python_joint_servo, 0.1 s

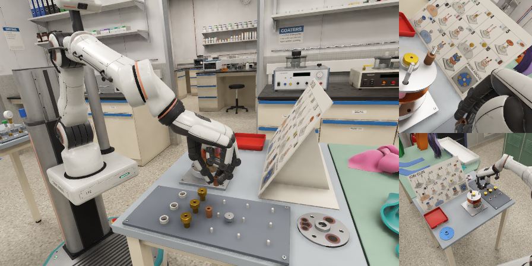R joints 5 24 84 24 61 -89, 724 76 73, 4 4 -100, 67 74 5, 4, tips 21 54 176, 34 78 178, 9 79 177, -14 59 81, -31 58 73. Torso joints 378. Base. Camera 1050 -327 373, -64 70 -33, 75 65 -7
arm.servo_j([0.082, 0.418, 1.469, 0.415, 1.070, -1.552])
arm.gripper.move(0.004)
arm.move_thumb(0.021, 0.054, 0.176)
arm.move_index(0.034, 0.078, 0.178)
arm.move_middle(0.009, 0.079, 0.177)
arm.move_ring(-0.014, 0.059, 0.081)
arm.move_little(-0.031, 0.058, 0.073)
torso.move(0.378)
base.move(0.000, 0.000, 0.000)

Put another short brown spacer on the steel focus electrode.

arm.servo_j([0.044, 0.319, 1.516, 0.370, 1.090, -1.476])
arm.gripper.move(0.000)
arm.move_thumb(0.022, 0.065, 0.173)
arm.move_index(0.033, 0.072, 0.176)
arm.move_middle(0.008, 0.075, 0.175)
arm.move_ring(-0.014, 0.061, 0.079)
arm.move_little(-0.031, 0.059, 0.072)
